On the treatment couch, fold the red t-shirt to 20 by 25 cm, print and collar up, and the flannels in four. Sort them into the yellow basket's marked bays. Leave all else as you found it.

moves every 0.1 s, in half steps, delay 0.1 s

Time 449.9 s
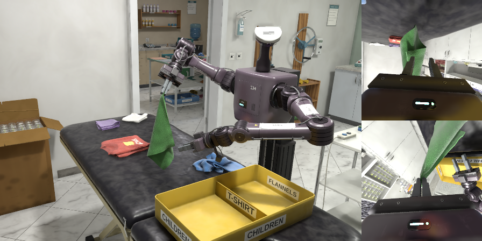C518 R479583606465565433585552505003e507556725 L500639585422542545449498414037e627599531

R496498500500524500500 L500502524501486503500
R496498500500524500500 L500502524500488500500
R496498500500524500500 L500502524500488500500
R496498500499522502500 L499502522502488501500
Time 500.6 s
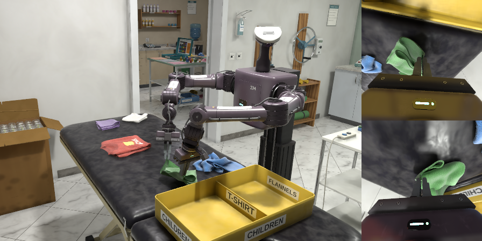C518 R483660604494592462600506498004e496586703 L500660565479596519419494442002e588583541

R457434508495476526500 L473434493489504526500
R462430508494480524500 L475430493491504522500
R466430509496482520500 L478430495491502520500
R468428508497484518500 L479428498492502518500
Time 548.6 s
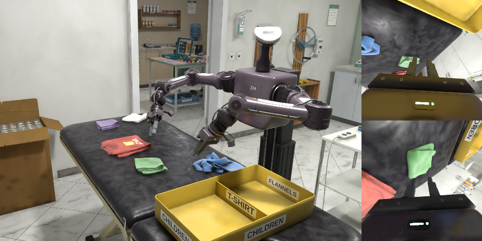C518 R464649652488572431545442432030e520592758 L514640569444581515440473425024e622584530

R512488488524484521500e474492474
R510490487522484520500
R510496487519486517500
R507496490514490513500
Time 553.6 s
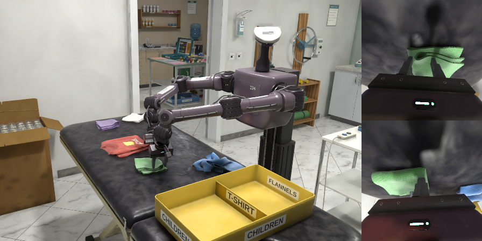C518 R471677639516588455594500533000e502598730 L474679619489594532405500470048e554593587

R503504499
R503504499
R503504499
hold
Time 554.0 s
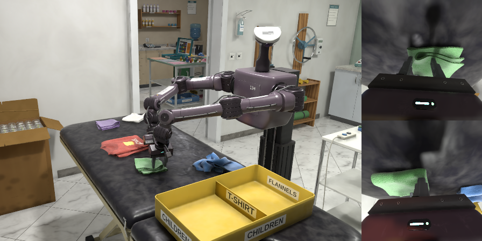C518 R471678639516588455594500533000e502598729 L474679619489594532405500470048e554593587

R504502500
hold
R502502501
hold
hold
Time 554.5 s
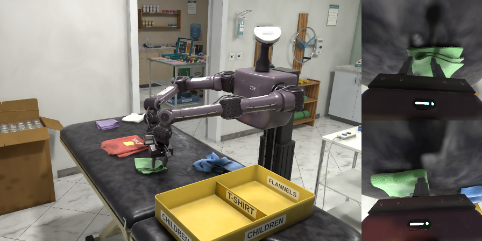C518 R471679639516588455594500533000e502598729 L474679619489594532405500470048e554593587

hold
L511500500502500501492
R503502499 L513500501502498501490
R503502499500500500500 L514500502501498498490
L514500504
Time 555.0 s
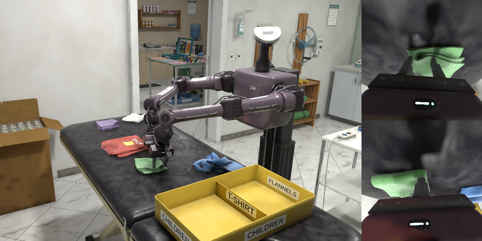C518 R471679639516588455594500533000e502598729 L474679619489594533405499469048e555593585

L514498504500500500490
L514498502502500501490
R504502500 L513500501502500501490
L513500501
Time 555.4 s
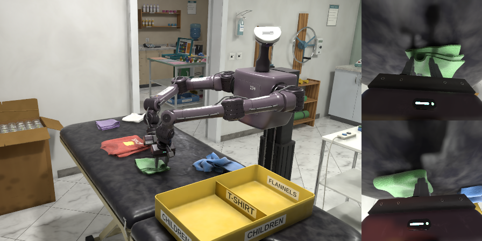C518 R471679639516588454594500533000e502598729 L476679620489594533405500469038e556593582

L512498503501500498490
R503504499 L512500503501500498490
L508500501500500500490
L505500498500500500490
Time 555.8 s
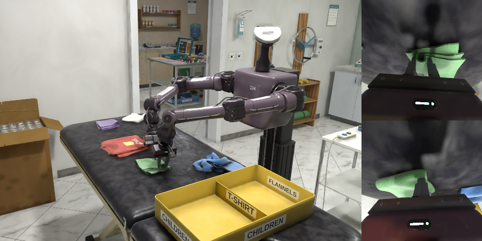C518 R471679639516588454594500533000e502599729 L478679620489594533405500469028e556593580

hold
L504500500500500500490
L504500500500500500490
L504498500500500500490
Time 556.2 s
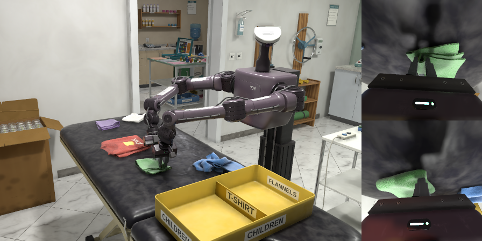C518 R471679639516588454594500533000e502599729 L478679620489594533405500469019e557593580

L503500499500500500492
L503500499500500500493
L504500500500500500493
L503500499500500500493
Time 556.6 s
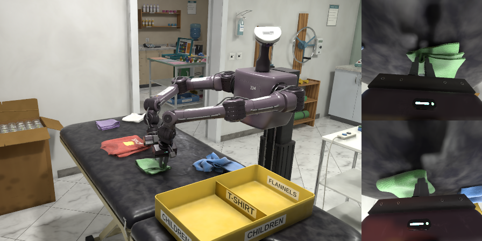C518 R471679639516588454594500533000e502599729 L478679620490594533405500469014e556593580

L503500499500500500494
L504500500500500500494
L503500499499500502494
hold
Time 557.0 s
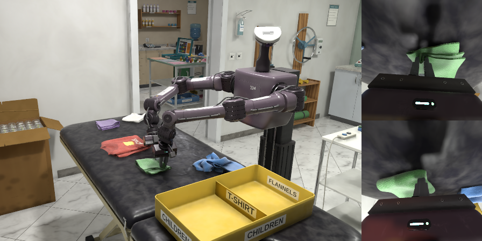C518 R471679639516588454594500533000e502599729 L478679620490594533405501469011e556593580

hold
hold
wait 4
L504492500
L506484501498498499500
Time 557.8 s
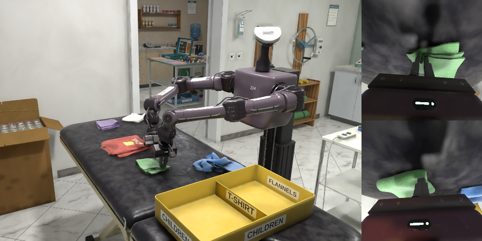C518 R471679639516588454594500533000e502599729 L478678620489594533405500469011e557593580

L510478502499492497500
L514478504501486498500
L522484505500478500500e512494468
L526490505500472500500
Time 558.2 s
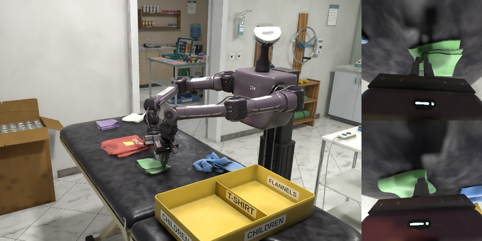C518 R471679639516587454594500533000e502599729 L480674621488594532408501462010e558591577

L522496505500476500500
L517502505500482500500
L510502502
hold
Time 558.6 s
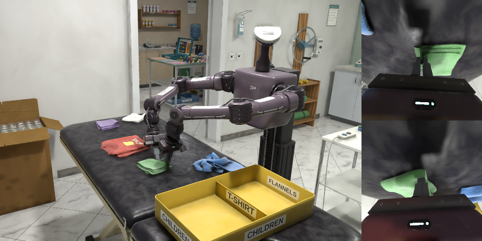C518 R471679638516587454594500533000e502598729 L484674623482594529415500448006e561592570

hold
L503502497493500510500
L502506496489502519500
L502506496488502523500
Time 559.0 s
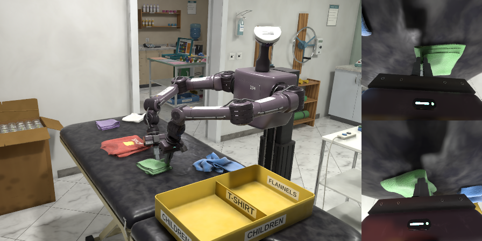C518 R471679638516587454594500533000e502598729 L484675623478594526415494448006e562593569

R501502503 L502504496486502522490
L501506498486502522500
R501504503 L501504498488502523500
L503502499
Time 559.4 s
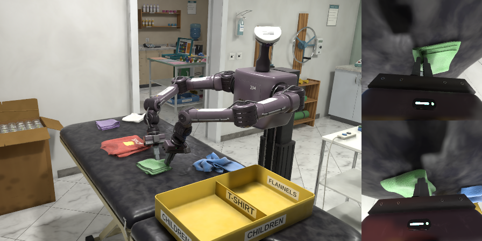C518 R471679639516587454594500533000e502598729 L483676623462591518417475451005e564593564

L503502497498500506500
hold
hold
R501504503
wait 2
L503498499500500500525
R501506503
L501500498
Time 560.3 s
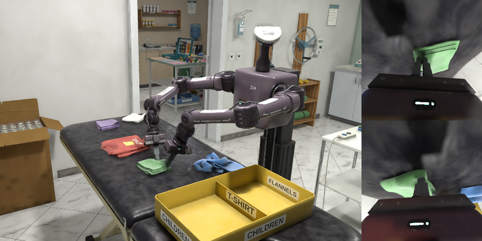C518 R471679638516587454594500533000e502599729 L483677623458589516418471451005e566594563

R501504503
hold
hold
hold
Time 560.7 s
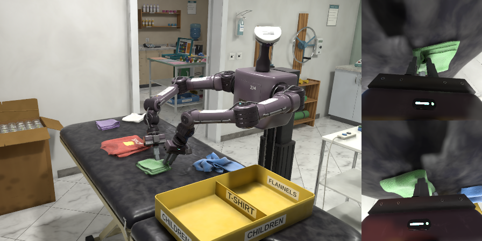C518 R471679638516587454594500533000e502599729 L483677622458589516418471451030e565594563

hold
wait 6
L500498500
L498500499
hold
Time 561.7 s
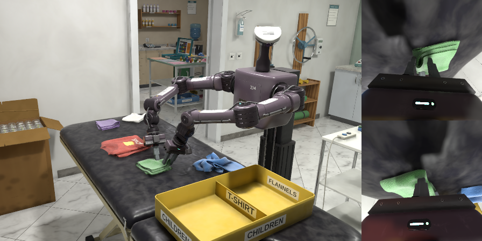C518 R471679639516587454594500533000e502599729 L483677622458589516418470451030e565594563

hold
L503498499
R501502503 L505494498
R501492503 L509478493
R503476503 L518460488
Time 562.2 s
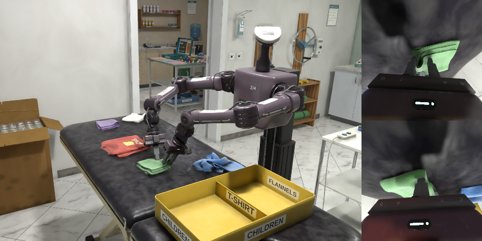C518 R471679639516587454594500533000e502599729 L483677622458589516418470451030e565594563

R502454505 L531442479
R504436511500500500510 L542430468e528458460
R508430523500500500506 L549432462
R510430533500502504513 L551440463503498497500
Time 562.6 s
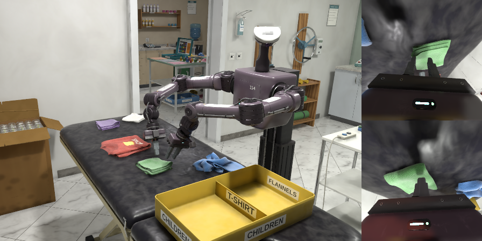C518 R471671640516588455594500533000e503595732 L488665618458589516418470451030e570587556

R520434544501508509500 L551450467507496494500
R530440552500512511516 L550458469512496492500
R529452549500512511500 L543468477512496492500
R524468534501508509500 L530482485509498495500
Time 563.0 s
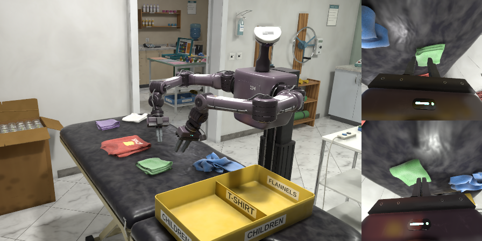C518 R474656650508588454596505528002e509591744 L499654610461590520418476448030e581583546

R514484517500504504500 L515494491
L503498497503500499500
hold
hold
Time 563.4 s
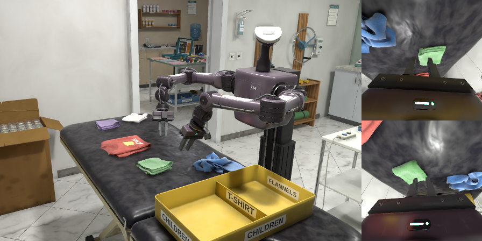C518 R477652655503589454597510524020e513589751 L503651608463590523418480446030e585583543

hold
hold
hold
B499500500
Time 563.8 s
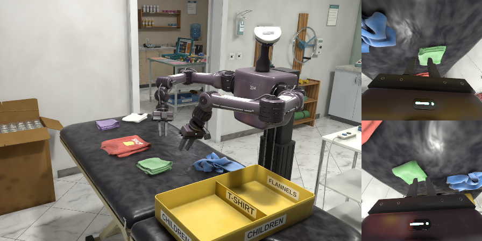C518 R477652655503589454597509524020e513589751 L503651609463590524418480446030e585583543

B493499500
B481498500
B466497499
B454496499
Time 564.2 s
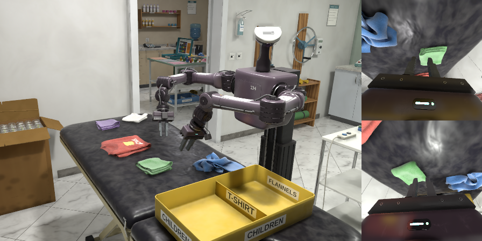C518 R479653656503589454597509524020e516589753 L505652610463590524418481446030e587583546

B446495499
B441495499
L500502496 B440495499
L498504495 B442495499
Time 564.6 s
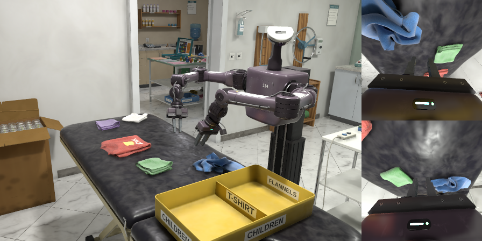C518 R500652671502588453597510523020e536589766 L525651624462590523418480447030e606583558

B448495499
B457496499
B468497499
B481498500
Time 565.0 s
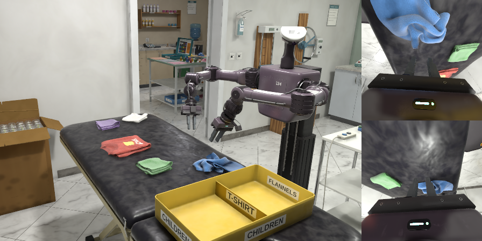C518 R519652684502588453597510523020e555590779 L544651638463590524418480447030e625583572

hold
hold
hold
hold
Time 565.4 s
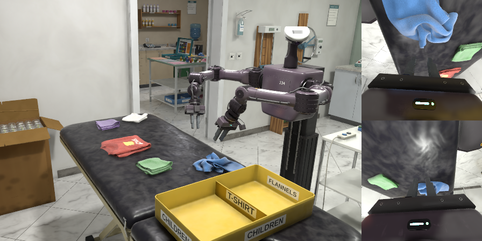C518 R522652686503589454597509523020e558590782 L548651640463590524418480447030e629583575

hold
hold
hold
hold
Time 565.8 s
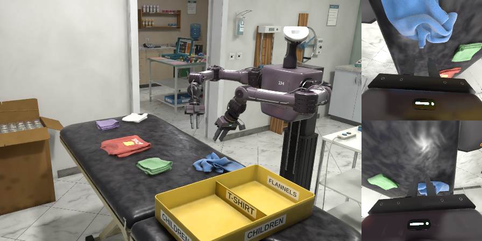C518 R522652687503589454597509523020e559589782 L548651640463590524418480447030e629583575

hold
hold
L527500483501500498500
L552502466502500494500
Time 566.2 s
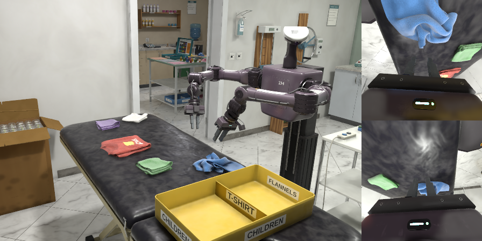C518 R522652686503589454597509523020e559589782 L548651640463590524418480447030e629583575

L571510452502500490500
L580520445503502488497
L580528452504502486500
L578536461504502486500
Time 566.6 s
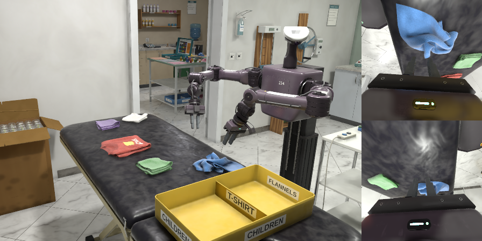C518 R522652686503589454597509523020e559589782 L561654631469591525417486447030e641584568

L572552470504502486500e547516483
L565562476504504486500e533518488
L550560485503504488500e518518495
L532546492501502492500
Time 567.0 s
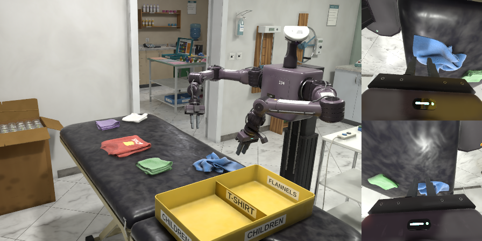C518 R522652686503589454597509523020e559589782 L577665623479593529414497448027e653588564

L516524498
hold
hold
hold
